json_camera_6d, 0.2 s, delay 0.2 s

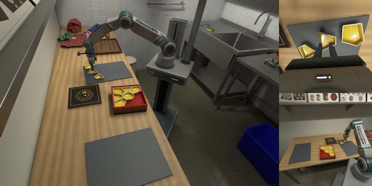R -409 -213 1362, -6 76 64, -34 -62 71, 23. Base. Camera 802, 6 -76 -64
{"arm": {"position": [-0.409, -0.213, 1.362], "rotation": [-0.940, 0.172, -0.295, -0.335, -0.624, 0.706], "gripper": 0.023}, "base": [0.000, 0.000, 0.000]}

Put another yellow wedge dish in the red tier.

{"arm": {"position": [-0.416, -0.215, 1.373], "rotation": [-0.936, 0.176, -0.305, -0.345, -0.627, 0.698], "gripper": 0.023}, "base": [0.000, 0.000, 0.000]}
